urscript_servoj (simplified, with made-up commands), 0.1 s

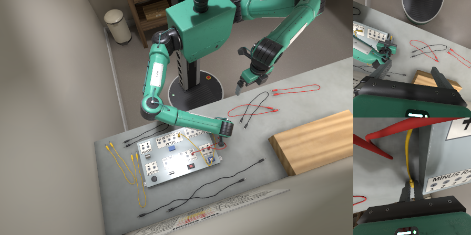R joints 95 35 -111 90 -65 94 59, 528 -210 17, -51 -7 -86, -9 -99 14, 11. L joints 122 9 -95 79 -59 97 -110, 554 -47 346, 0 0 -100, 0 100 0, 110. Torso joints 553. Base. Camera 813 -467 1033, -38 10 -92, 46 88 -10
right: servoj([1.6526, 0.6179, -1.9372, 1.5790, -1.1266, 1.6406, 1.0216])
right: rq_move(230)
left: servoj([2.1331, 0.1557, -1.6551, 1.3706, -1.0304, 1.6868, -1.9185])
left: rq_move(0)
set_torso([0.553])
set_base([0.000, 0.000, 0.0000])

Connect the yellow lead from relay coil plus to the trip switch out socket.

right: servoj([1.6618, 0.6230, -1.9339, 1.5837, -1.1228, 1.6485, 1.0230])
right: rq_move(255)
